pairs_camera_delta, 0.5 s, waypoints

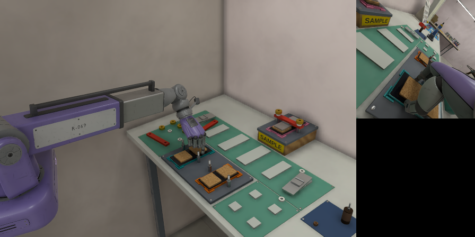R 80 117 1258, 6 86 50, 55 39 -74, 28, tips 15 12 122, 15 78 123, 7 33 75, -8 29 70, -17 31 61. Base. Camera 766, -7 -86 -50

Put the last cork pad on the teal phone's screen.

position x=+0 y=+1 z=+1 rotation rx=-0.1 ry=+0.0 rz=+0.0 grip=+6 thumb thumb_x=+0 thumb_y=-5 thumb_z=+0 index index_x=+0 index_y=+4 index_z=+0 middle middle_x=+0 middle_y=+0 middle_z=+0 ring ring_x=+0 ring_y=+0 ring_z=+0 little little_x=+1 little_y=+0 little_z=+0 | base forward=+0 left=+0 turn_left=+0.0
